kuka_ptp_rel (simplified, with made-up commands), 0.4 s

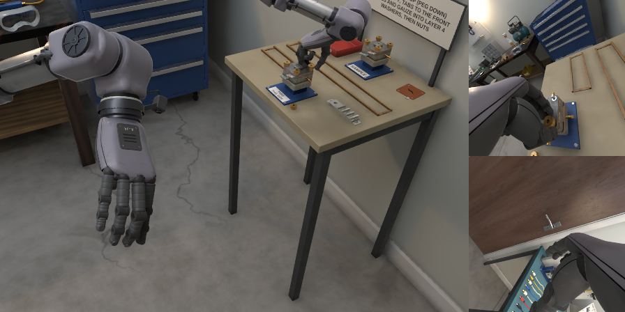R joints -17 26 135 159 94 -157, 339 -368 291, -13 -48 -87, 90 -42 10, 96, tips 15 -12 123, 26 105 124, 5 106 125, -16 106 122, -40 102 103. L joints 11 24 60 16 -110 167, 293 515 105, 0 0 -100, 100 -2 0, 20, tips 15 -29 124, 22 -65 125, 5 -64 126, -11 -40 66, -27 -38 59. Torso joints 734. Base. Camera 700 -662 797, -37 65 -66, 86 52 3

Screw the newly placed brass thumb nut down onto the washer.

R: PTP_REL {A1 0.03, A2 -0.13, A3 -0.01, A4 -0.08, A5 -0.03, A6 -0.09}
L: PTP_REL {A1 -9.86, A2 -4.43, A3 12.02, A4 -21.67, A5 9.27, A6 -31.51}
L: GRIP(0.0)
L: SET_thumb({thumb_x -0.1, thumb_y -8.1, thumb_z -0.2})
L: SET_index({index_x -0.3, index_y 1.7, index_z -0.6})
L: SET_middle({middle_x 0.0, middle_y 2.7, middle_z -0.5})
